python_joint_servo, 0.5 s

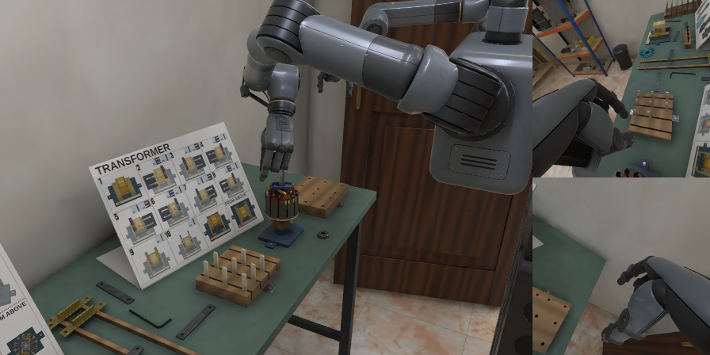R joints 116 117 -120 114 -96 50 -151, 499 -389 317, 0 0 -100, 99 -15 0, 50, tips 16 1 124, 28 91 126, 6 44 75, -13 40 66. L joints 107 33 -111 82 -70 96 11, 498 82 231, 23 8 -97, 60 -79 7, 13, tips 17 -26 123, 25 -66 125, 6 -44 74, -13 -40 66. Torso joints 728. Base. Camera 16 1016 704, 41 -81 -42, -89 -46 0
right.servo_j([2.018, 2.047, -2.088, 1.984, -1.679, 0.873, -2.628])
right.gripper.move(0.050)
right.move_thumb(0.016, 0.001, 0.124)
right.move_index(0.028, 0.091, 0.126)
right.move_middle(0.006, 0.044, 0.075)
right.move_ring(-0.013, 0.040, 0.066)
left.servo_j([1.861, 0.579, -1.945, 1.424, -1.227, 1.673, 0.189])
left.gripper.move(0.013)
left.move_thumb(0.017, -0.026, 0.123)
left.move_index(0.025, -0.066, 0.125)
left.move_middle(0.006, -0.044, 0.074)
left.move_ring(-0.013, -0.040, 0.066)
torso.move(0.728)
base.move(0.000, 0.000, 0.000)

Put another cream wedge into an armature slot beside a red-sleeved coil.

right.servo_j([2.017, 2.045, -2.090, 1.979, -1.677, 0.870, -2.631])
left.servo_j([1.768, 0.744, -2.074, 1.590, -1.436, 1.493, 0.125])
left.move_thumb(0.017, -0.025, 0.123)
left.move_ring(-0.013, -0.041, 0.067)
base.move(0.000, 0.000, -0.001)
